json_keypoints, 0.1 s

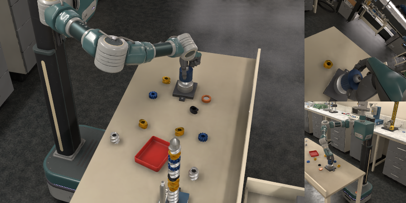R 526 23 884, 2 1 -100, -5 100 1, 51, tips 15 14 124, 24 80 126, 6 80 126, -10 40 66, -21 39 59. Base. Camera 852 -1353 1919, -25 72 -65, 95 32 -1
{"arm": {"points": [523.6, 21.4, 1004.2, 527.5, -12.7, 883.9, 524.2, 58.2, 884.6], "thumb": [15.2, 14.2, 124.4], "index": [23.8, 80.4, 125.7], "middle": [6.1, 79.9, 125.9], "ring": [-9.7, 40.4, 65.9], "little": [-21.5, 38.8, 59.1]}, "base": [0.0, 0.0, 0.000]}

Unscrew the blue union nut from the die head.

{"arm": {"points": [523.6, 21.1, 1003.9, 529.5, -4.8, 883.8, 522.0, 49.2, 884.1], "thumb": [15.7, 24.6, 122.9], "index": [23.3, 75.6, 124.7], "middle": [6.1, 73.3, 123.9], "ring": [-9.8, 40.4, 63.9], "little": [-21.4, 39.5, 58.9]}, "base": [-0.1, 0.0, 0.000]}
